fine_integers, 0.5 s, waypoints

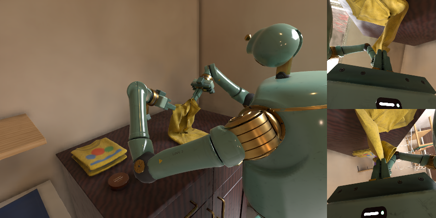R 492 -73 192, -7 84 -54, -100 -9 0, 3. L 494 92 193, -7 -84 -54, 100 -9 0, 3. Base. Camera -73 672 487, 69 -64 -35, -70 -72 -6
49222,-7315,19217,-17001,15537,9221,256,49381,9216,19300,16964,15594,-9283,259,0,0,0

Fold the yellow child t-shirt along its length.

44393,-7273,17989,-18637,14587,9684,171,44516,9312,18113,18618,14647,-9755,158,-5,1,-1
